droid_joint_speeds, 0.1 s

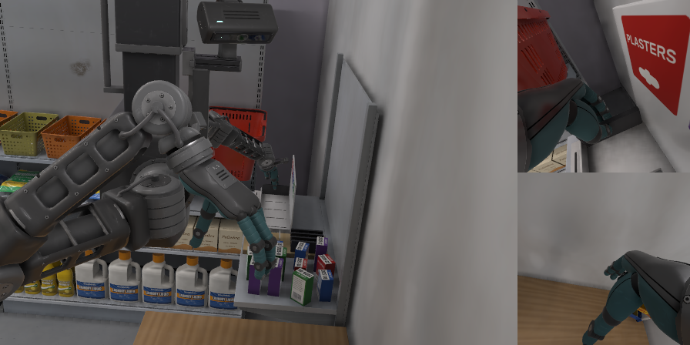R joints 94 136 -37 134 110 -99 32, 175 -490 564, 1 0 -100, 87 -49 1, 96, tips 15 -12 123, 21 106 124, 4 106 125, -13 107 122. L joints 38 71 -73 35 66 -26 80, 395 892 57, 22 5 -97, -7 -100 -7, 3, tips 15 -38 124, 24 -57 125, 7 -57 124, -10 -43 56. Torso joints 477. Base. Camera 152 -1132 953, 8 92 -38, 100 -6 7

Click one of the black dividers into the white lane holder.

[0.00, 0.00, 0.00, 0.00, 0.00, 0.00, 0.00, 0.00, 0.000, 0.000, 0.000, 0.000, 0.000, 0.000, 0.000, 0.000, 0.000, 0.000, 0.000, 0.000, 0.04, -0.05, 0.03, -0.10, 0.06, -0.01, -0.13, 1.00, 0.000, 0.000, 0.000, 0.000, 0.000, 0.000, 0.000, 0.000, 0.000, 0.000, 0.000, 0.000, 0.000, 0.000, 0.000, 0.00]
